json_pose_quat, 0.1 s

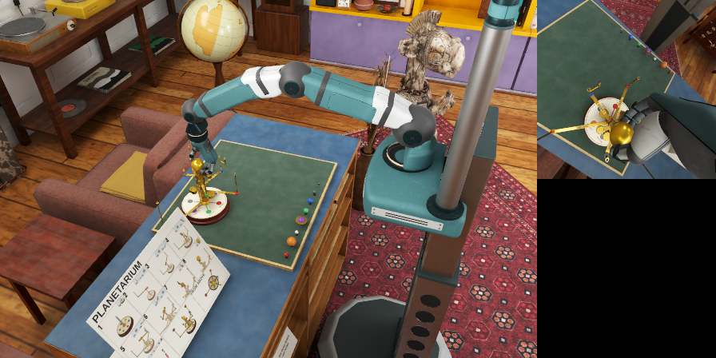R 739 43 232, 60 -6 -80, -80 8 -60, 37, tips 15 20 124, 23 72 125, 6 72 125. Base. Camera 12 1090 1241, 30 -69 -66, -93 -37 -4
{"arm": {"position": [0.739, 0.043, 0.232], "rotation": [0.212, -0.637, 0.703, -0.234], "gripper": 0.037, "thumb": [0.015, 0.020, 0.124], "index": [0.023, 0.072, 0.125], "middle": [0.006, 0.072, 0.125]}, "base": [0.000, 0.000, 0.000]}

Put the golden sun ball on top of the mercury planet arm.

{"arm": {"position": [0.739, 0.043, 0.227], "rotation": [0.213, -0.637, 0.703, -0.233], "gripper": 0.022, "thumb": [0.015, 0.037, 0.120], "index": [0.023, 0.064, 0.123], "middle": [0.006, 0.064, 0.123]}}
